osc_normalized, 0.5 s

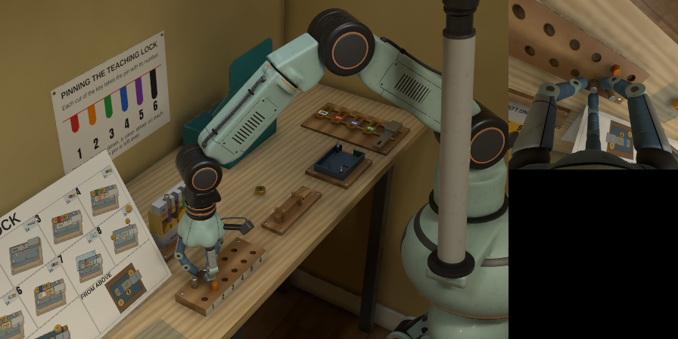R 334 445 41, 0 0 -100, -1 100 0, 21, tips 0 -19 147, 16 10 147, -16 9 146. Base. Camera -421 1337 1101, 47 -67 -57, -82 -58 0

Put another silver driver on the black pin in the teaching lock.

[-0.001, -0.001, -0.005, 0.000, 0.000, 0.000, 0.92, 0.000, 0.032, 0.000, -0.022, -0.018, 0.001, 0.017, -0.009, 0.001, 0.000, 0.000, 0.000]
